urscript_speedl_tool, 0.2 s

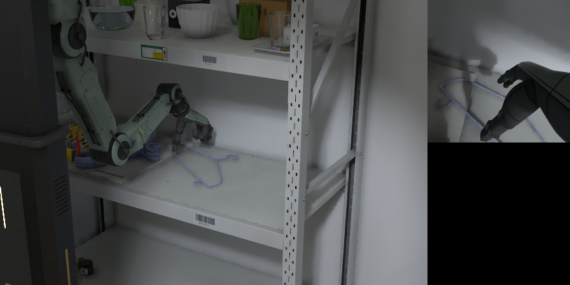R -90 839 2279, -10 98 15, 78 -2 63, 112, tips 19 -9 149, 31 122 150, 8 122 150, -13 48 80. Base. Camera 901, 0 35 94, 100 1 0

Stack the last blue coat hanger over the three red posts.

speedl(in_tool([0.000, 0.000, 0.000, 0.00, 0.00, 0.00]), a=5)
rq_move(3)
set_thumb([0.000, 0.000, 0.000])
set_index([0.000, 0.000, 0.000])
set_middle([0.000, 0.000, 0.000])
set_ring([0.000, 0.000, 0.000])
set_base([0.000, 0.000, 0.00])
